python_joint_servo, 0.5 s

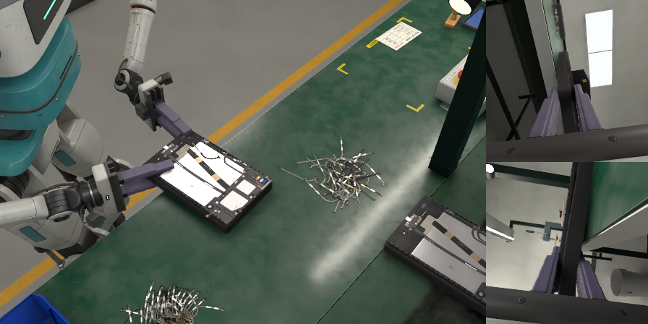R joints -29 34 -32 109 -141 -26 64, 370 -108 781, 88 48 0, 0 0 -100, 26. L joints 44 39 -119 103 -85 -60 42, 390 8 780, 72 -69 0, 0 0 100, 27. Torso joints 332. Camera 637 -953 1783, -7 66 -75, 99 10 -1
right.servo_j([-0.501, 0.591, -0.562, 1.906, -2.468, -0.445, 1.113])
right.gripper.move(0.026)
left.servo_j([0.771, 0.676, -2.071, 1.806, -1.481, -1.048, 0.731])
left.gripper.move(0.027)
torso.move(0.332)

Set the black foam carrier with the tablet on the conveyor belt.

right.servo_j([-0.520, 0.631, -0.444, 2.055, -2.378, -0.310, 1.088])
right.gripper.move(0.022)
left.servo_j([0.866, 0.688, -2.021, 1.926, -1.337, -0.974, 0.625])
left.gripper.move(0.025)
